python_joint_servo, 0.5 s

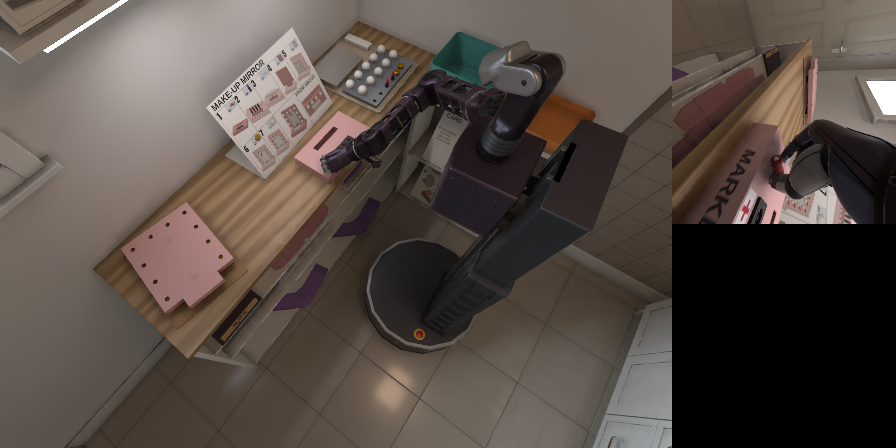R joints 58 37 -90 117 9 -53 9, 491 -6 851, 69 -17 -71, 23 97 0, 6, tips 13 27 104, 13 54 105, 5 36 61, -8 34 54, -18 33 49. Torso joints 653. Base. Camera 59 532 1817, 27 -34 -90, -83 -55 -4
arm.servo_j([1.017, 0.645, -1.570, 2.047, 0.150, -0.934, 0.151])
arm.gripper.move(0.006)
arm.move_thumb(0.013, 0.027, 0.104)
arm.move_index(0.013, 0.054, 0.105)
arm.move_middle(0.005, 0.036, 0.061)
arm.move_ring(-0.008, 0.034, 0.054)
arm.move_little(-0.018, 0.033, 0.049)
torso.move(0.653)
base.move(0.000, 0.000, 0.000)

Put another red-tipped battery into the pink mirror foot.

arm.servo_j([1.241, 0.638, -1.639, 1.858, 0.848, -0.742, -0.018])
arm.gripper.move(0.012)
arm.move_thumb(0.013, 0.021, 0.105)
arm.move_index(0.012, 0.057, 0.105)
arm.move_middle(0.005, 0.036, 0.062)
arm.move_ring(-0.009, 0.034, 0.055)
arm.move_little(-0.017, 0.033, 0.050)
